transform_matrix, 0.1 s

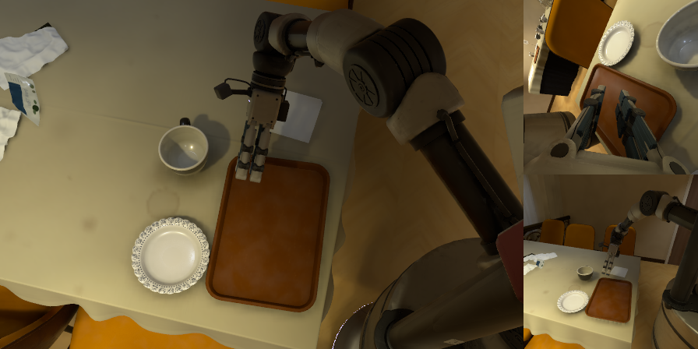R 254 448 881, -75 6 -66, 66 23 -72, 28. Camera -139 312 1813, 38 11 -92, 22 -97 -2
matrix: -0.108 0.656 -0.747 0.254 0.972 0.226 0.058 0.448 0.207 -0.720 -0.662 0.881; gripper: 0.028

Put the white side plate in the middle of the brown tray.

matrix: 0.043 0.621 -0.783 0.227 0.987 0.096 0.130 0.478 0.156 -0.778 -0.608 0.865
